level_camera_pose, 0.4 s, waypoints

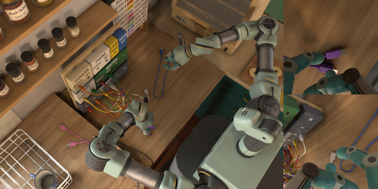R 144 1144 758, -62 77 16, 74 64 -19, 28, tips 0 29 102, 17 9 147, -16 9 147. L 65 1285 479, 25 96 10, 89 -27 37, 31, tips 0 -28 102, 18 -10 146, -18 -10 146. Base. Camera 1333, 2 89 45, 100 -2 0
R536786439438577516574564481028t500500500i500500500m500500500 L516821370525596510589473537031t500500500i500500500m500500500 B500500500

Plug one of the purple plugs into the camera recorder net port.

L523829371518598510586480547030i500499500
